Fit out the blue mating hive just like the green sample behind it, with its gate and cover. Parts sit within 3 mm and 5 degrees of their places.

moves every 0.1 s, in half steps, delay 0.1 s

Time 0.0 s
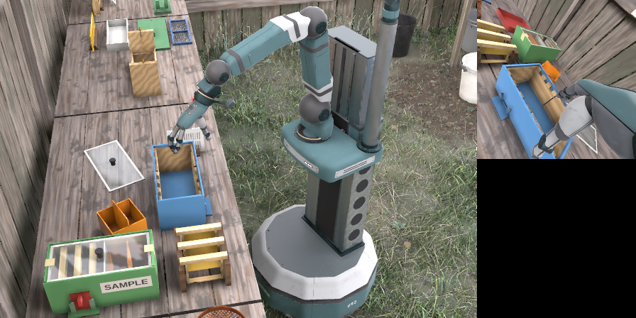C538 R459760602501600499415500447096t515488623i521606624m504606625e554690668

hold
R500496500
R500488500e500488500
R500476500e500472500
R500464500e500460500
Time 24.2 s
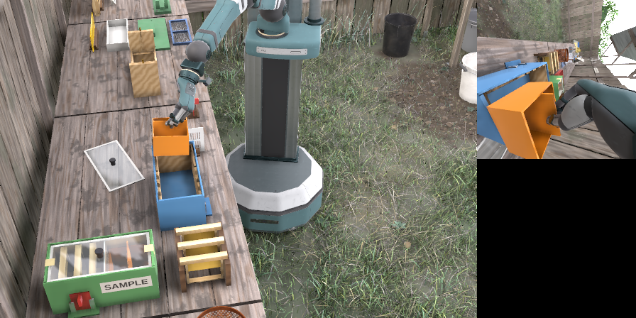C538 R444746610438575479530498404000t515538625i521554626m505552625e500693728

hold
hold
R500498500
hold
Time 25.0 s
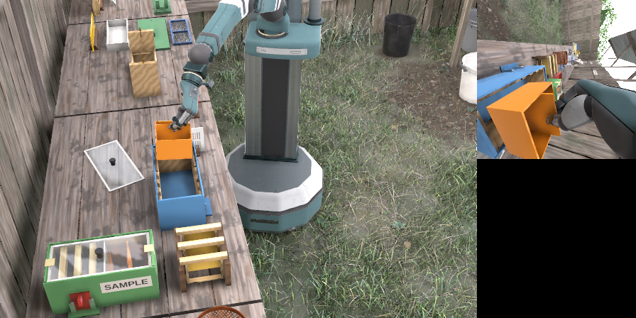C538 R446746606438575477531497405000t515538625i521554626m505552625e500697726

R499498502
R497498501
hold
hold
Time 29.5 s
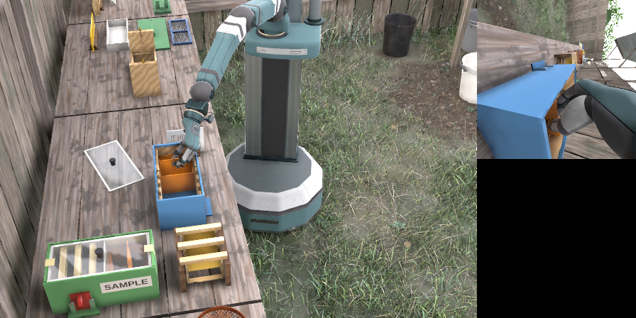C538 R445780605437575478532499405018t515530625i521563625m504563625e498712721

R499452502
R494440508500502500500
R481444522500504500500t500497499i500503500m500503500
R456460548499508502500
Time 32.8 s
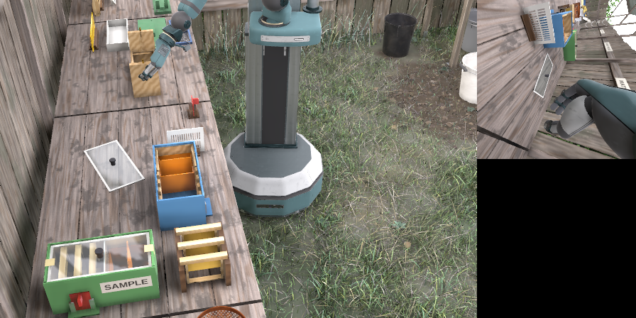C538 R410758710430571502497500400024t515528624i521566625m504566625e495668789

B439499525
B445499523
B453499520
B462499517
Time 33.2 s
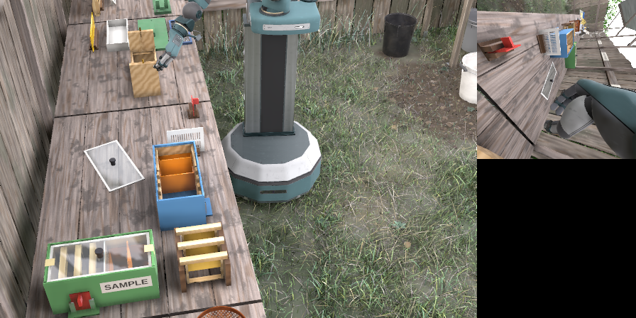C538 R420758727430571496505500400024t515528624i521566625m504566625e499668813

R498502499 B473499511
B486500505
B499500501
R499502494 B511500502
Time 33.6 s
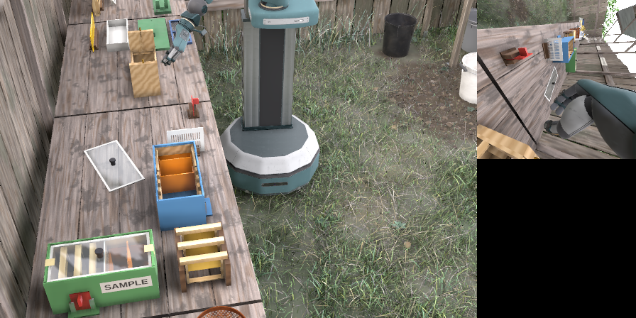C538 R425758736430571494509500400024t515528624i521566625m504566625e500668824

B523500505
B534500507
B544500510
B552500512
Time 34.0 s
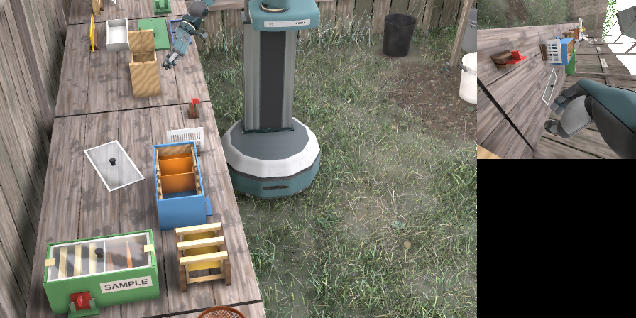C538 R427758726430571493510500400024t515528624i521566625m504566625e502668815

B558501513
B563501513
B565501512
B566500512
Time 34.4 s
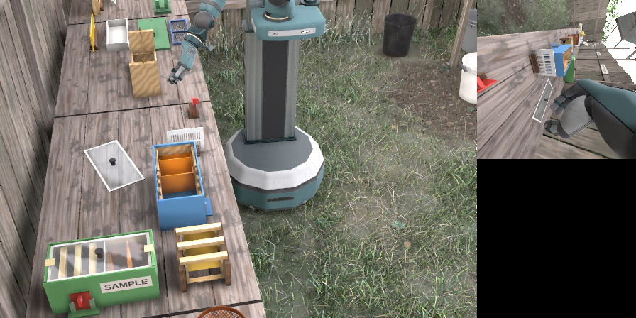C538 R435758697431571491513500401024t515528624i521566625m504566625e507668789

B563501512
B559501513
B552500511
B545500507
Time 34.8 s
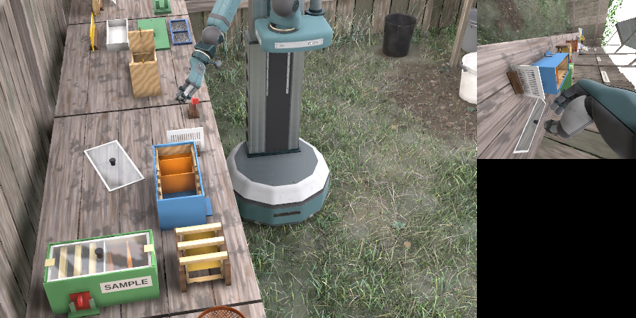C538 R445759666431571488517500401024t515528624i521566625m504566625e513668761

B535500507
B524500506
B511500503
hold
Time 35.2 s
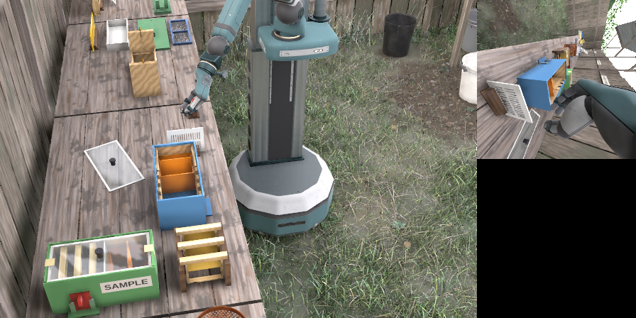C538 R451759649431571487519500402024t515528624i521566625m504566625e517668745

hold
hold
hold
R500500500 B500500500
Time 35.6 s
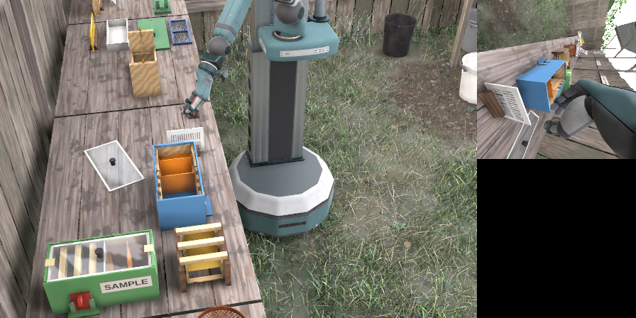C538 R452758648431571486519500402024t515528624i521566625m504566625e518668744

hold
hold
hold
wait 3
R503500500
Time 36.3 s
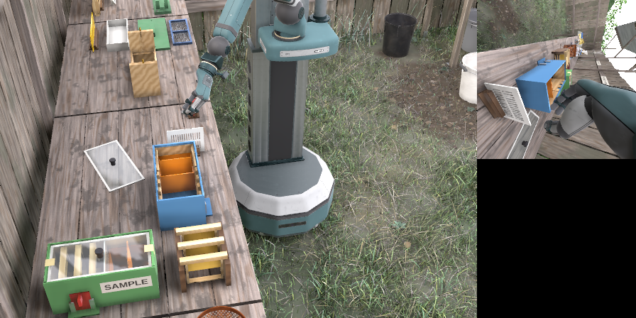C538 R452758648431571486519500402024t515528624i521566625m504566625e518668744

hold
hold
hold
R496520499
R493540496
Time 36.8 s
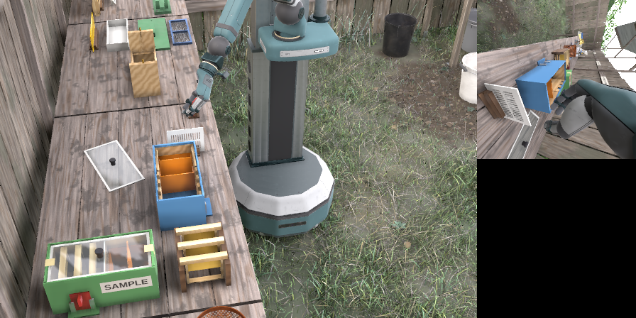C538 R452758648431571486519500402024t515528624i521566625m504566625e518668744

R490558493500502497500
R491566492
R493562493
R496554496500500500500t500504500i500496500m500496500
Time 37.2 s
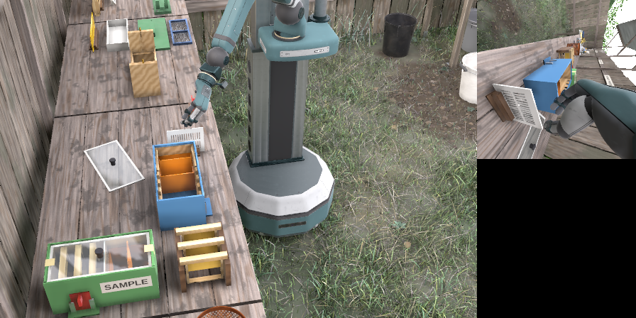C538 R450770647432572487518500402024t515528624i521566625m504566625e514674739

R499542499
R500528500t500499500i500499500m500499500
R500514500t500503499i500498499m500499499
Rt500501500i500499500m500499500
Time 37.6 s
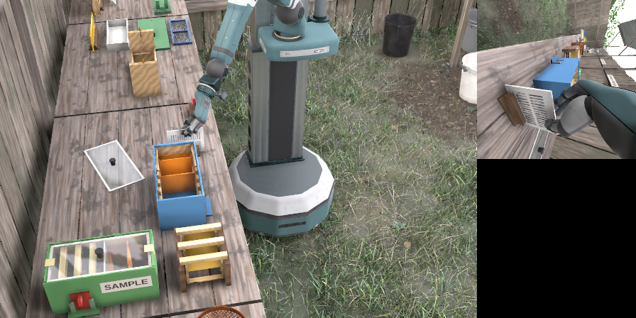C538 R449779646432572488518500402018t515530624i521563625m504563625e512679735

Rt500502500i500498500m500498500
Rt500505499i500496499m500498499
Rt500502501i500496500m500496500
Rt500502501m500496501
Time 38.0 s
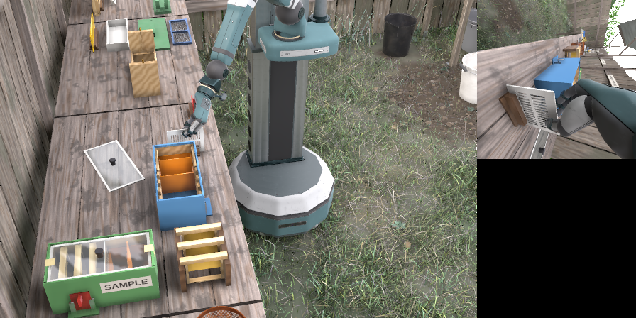C538 R449780646432572488518500402014t515532624i521561625m504561625e511679735

Rt500502501i500498501m500496501
Rt500504500i500496500m500495500
Rt500505500i500495500m500494500
Rt500505500i500495500m500494500
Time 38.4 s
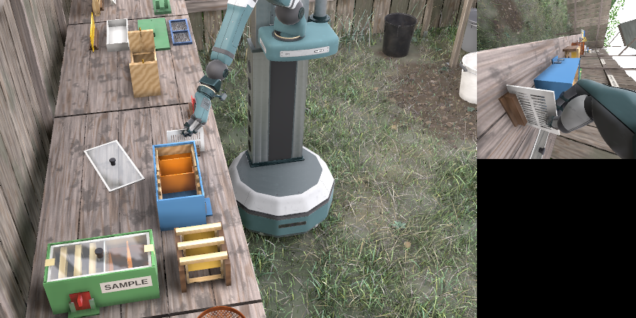C538 R449780646432572488518500402004t515536624i521556625m504555626e511679735

Rt500505500i500495500
Rt500503499i500499499m500499499
Rt501506497i499498498m500498498
hold
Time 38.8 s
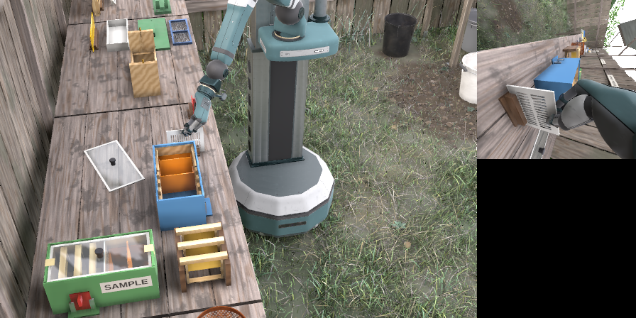C538 R449780646432572488518500402000t515538625i521553625m504553626e511679735

Rt500508498i500495499m500495498
hold
hold
hold
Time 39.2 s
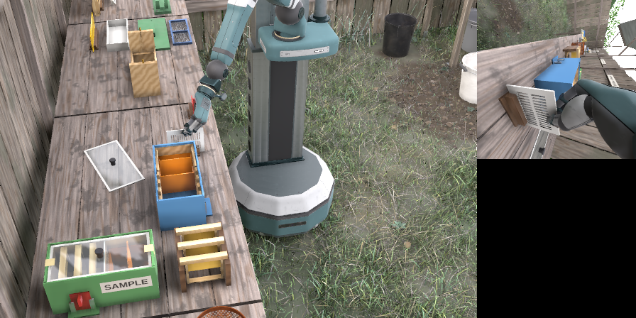C538 R449780646432572488518500402000t515538625i522552626m504552626e511679735

hold
R500482500
R500460500
R497438494
R492424485
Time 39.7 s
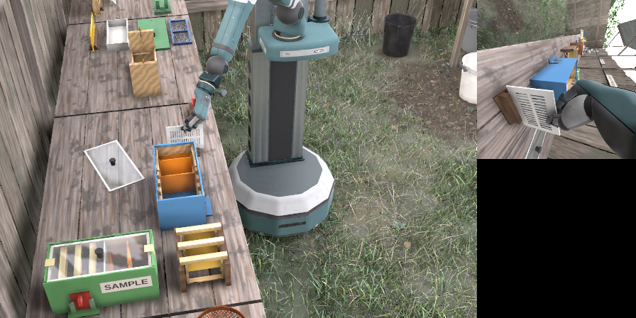C538 R449776646432572487518500402000t515538625i522552626m504552626e512677737

R479416464
R468414446
R468422443
R473434450
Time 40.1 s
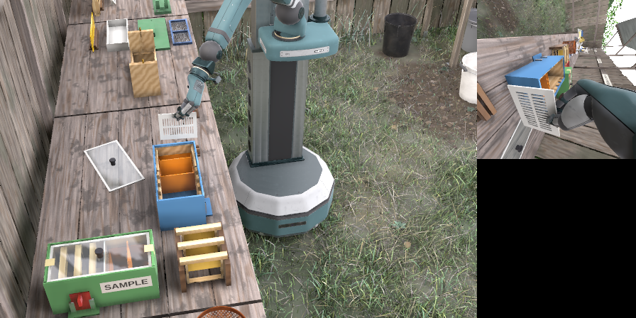C538 R444756637432572487518500402000t515538625i522552626m504552626e514675739

R479450464
R485464475
R492482488
hold
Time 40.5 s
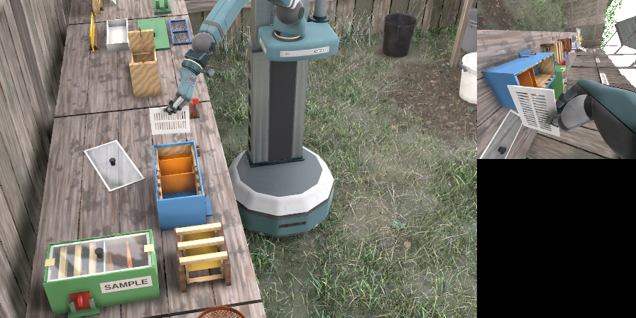C538 R440746630432572487518500402000t515538625i522552626m504552626e512678736

hold
hold
B505500500
B517500499
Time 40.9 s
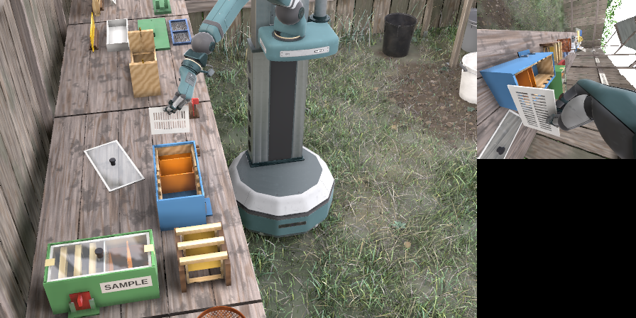C538 R440746630432572487518500402000t515538625i522552626m504552626e512678736

B532500498
B543500498
B545500498
B537500498
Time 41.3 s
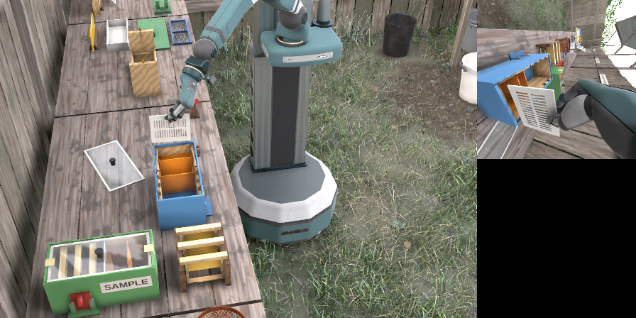C538 R442746616432572488518500402000t515538625i522552626m504552626e514678724

B522500499
hold
hold
hold
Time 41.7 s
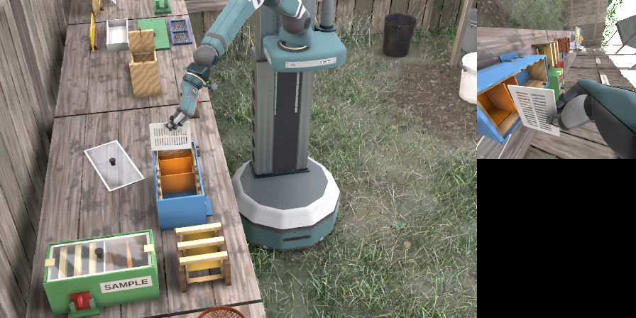C538 R443746608432572488518500402000t515538625i522552626m504552626e516678713

hold
hold
hold
hold
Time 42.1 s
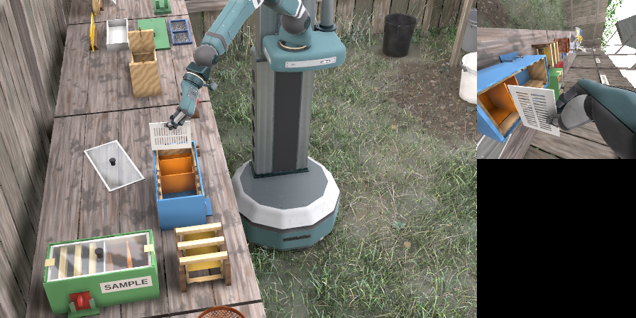C538 R443746609432572488518500402000t515538625i522552626m504552626e516678714

hold
R505500477500498500500
R511498453500496497500
R515502436501496496500
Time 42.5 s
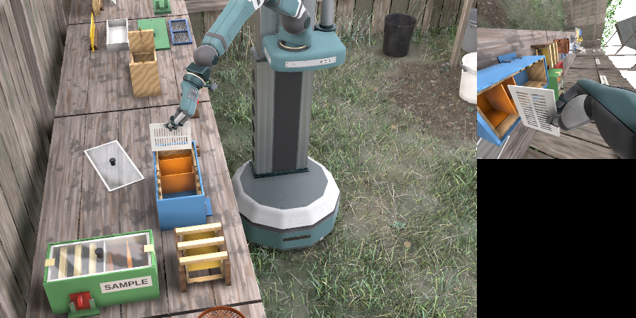C538 R444746605432572487519500402000t515538625i522552626m504552626e516679713

R516500428503494497500t501508498m500497499
R514500440501494499500
R512500457
R507498477
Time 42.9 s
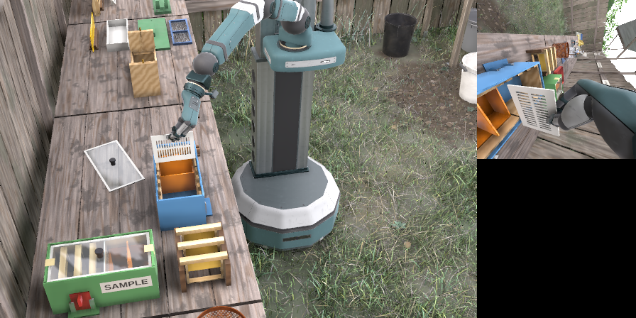C538 R446746593434574486522501402000t515539625i522553626m504552626e514691704

hold
hold
R501500501500500500500
hold
hold
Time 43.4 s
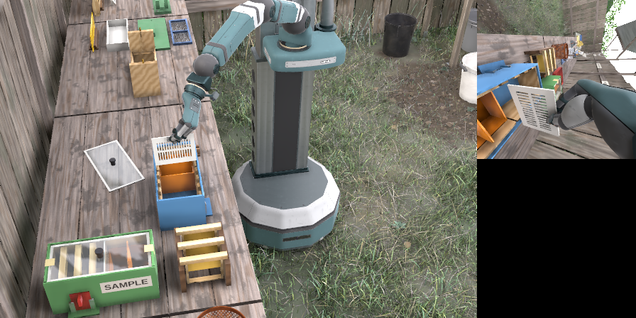C538 R447746590435574485523500403000t515539625i522553626m504552626e514694702

hold
R500512500497500500500
R497520500497502500500
R497516500
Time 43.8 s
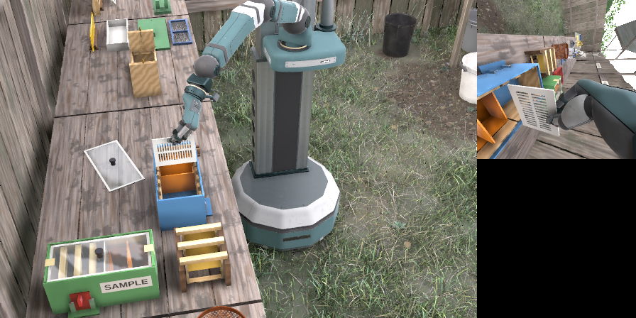C538 R447748590435574485522499403000t515539625i522553626m504552626e514693703

hold
hold
hold
hold
R500504500
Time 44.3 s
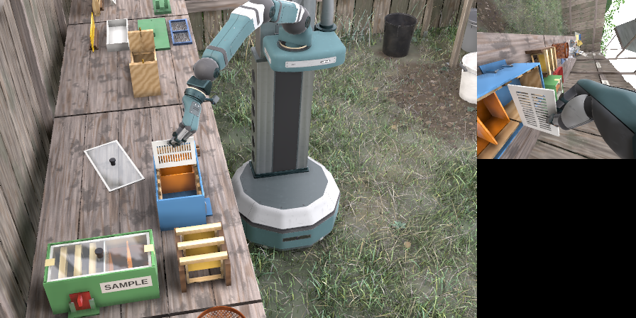C538 R447749590435574485522499402000t515539625i522553626m504552626e514694702

R501508499
R503512500
R503512500
R500512500
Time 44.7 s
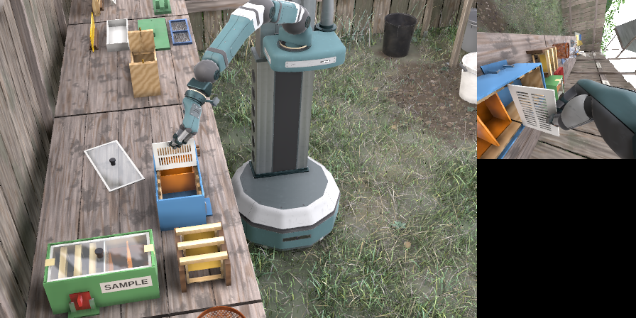C538 R447751590435574485522499402000t515539625i522553626m504552626e514694702

R500514500500500500500
R500518500
R500518500
hold
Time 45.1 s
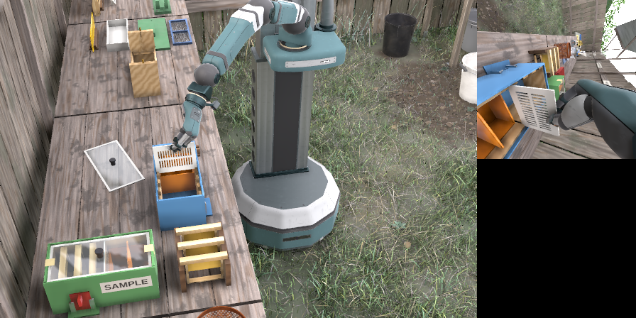C538 R447755590435574485522499402000t515539625i522553626m504552626e514695702

hold
hold
R501516501
R501534499499500499500
